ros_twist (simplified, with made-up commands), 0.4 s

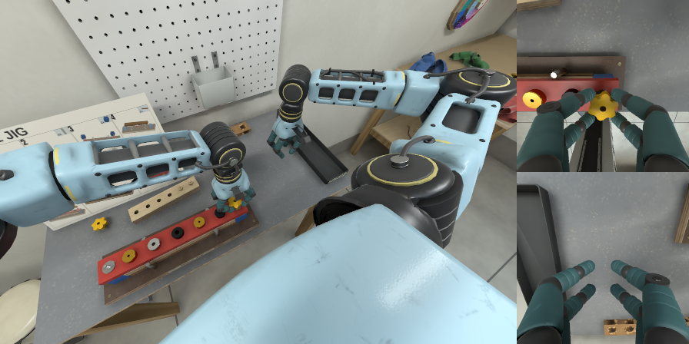R 363 -375 121, 0 0 -100, 21 98 1, 19, tips 18 -18 131, 19 18 131, -19 18 131, -19 -18 131. L 321 -143 110, 0 1 -100, -22 -98 0, 19, tips 19 18 131, 19 -18 131, -19 -19 131, -19 19 131. Base. Camera 108 -49 577, 43 -37 -82, -64 -76 0

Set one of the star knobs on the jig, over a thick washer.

right_twist: {linear: {x: 0.000, y: 0.000, z: 0.000}, angular: {x: 0.00, y: 0.00, z: 0.00}}
right_gripper: {position: 0.028}
right_thumb: {thumb_x: 0.000, thumb_y: -0.014, thumb_z: 0.000}
right_index: {index_x: 0.000, index_y: 0.016, index_z: -0.002}
right_middle: {middle_x: 0.000, middle_y: 0.016, middle_z: 0.000}
right_ring: {ring_x: 0.000, ring_y: -0.014, ring_z: 0.000}
left_twist: {linear: {x: 0.000, y: 0.000, z: -0.001}, angular: {x: 0.00, y: 0.00, z: 0.00}}
left_gripper: {position: 0.004}
left_thumb: {thumb_x: -0.002, thumb_y: 0.006, thumb_z: 0.003}
left_index: {index_x: 0.000, index_y: -0.009, index_z: 0.007}
left_middle: {middle_x: 0.000, middle_y: -0.010, middle_z: 0.007}
left_ring: {ring_x: 0.000, ring_y: 0.010, ring_z: 0.007}
cmd_vel: {linear: {x: 0.000, y: 0.000}, angular: {z: 0.000}}
